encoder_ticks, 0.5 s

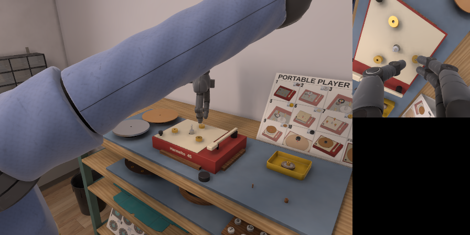R joints 117 29 -111 98 -79 22 131, 790 -129 125, -1 1 -100, 90 44 0, 26, tips 0 -25 176, 15 23 178, -15 24 178. Torso joints 568. Base. Camera 29 -657 506, 69 61 -39, 65 -76 -3
3379,2373,780,3164,1153,2301,3538,26,0,-25,176,15,23,178,-15,24,178,568,0,0,2048

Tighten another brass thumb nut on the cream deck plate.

3431,2379,719,3206,1203,2330,2912,26,0,-24,176,15,23,178,-15,24,178,569,0,0,2048
